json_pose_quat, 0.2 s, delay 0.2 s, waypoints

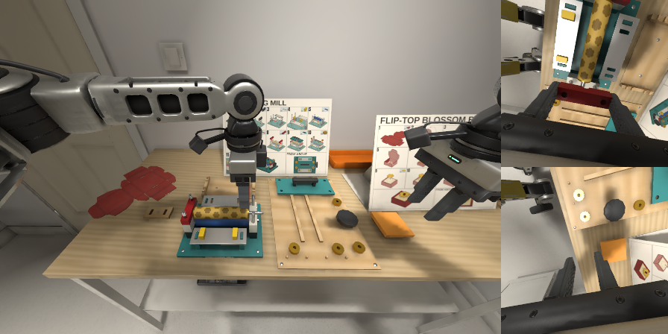R 332 -329 192, 0 0 -100, 100 -1 0, 31. L 409 13 158, 0 0 -100, 100 -1 0, 75. Base. Head 0 37. Camera 127 0 440, 80 0 -61, 0 -100 0
{"right": {"position": [0.332, -0.329, 0.192], "rotation": [0.001, 0.709, 0.705, 0.001], "gripper": 0.031}, "left": {"position": [0.409, 0.013, 0.158], "rotation": [0.000, 0.709, 0.705, -0.002], "gripper": 0.075}, "base": [0.000, 0.000, 0.000], "head": [-0.001, 0.650]}

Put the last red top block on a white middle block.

{"right": {"position": [0.333, -0.329, 0.192]}, "left": {"position": [0.411, -0.008, 0.139], "rotation": [0.003, 0.711, 0.703, 0.001], "gripper": 0.065}, "head": [-0.004, 0.651]}
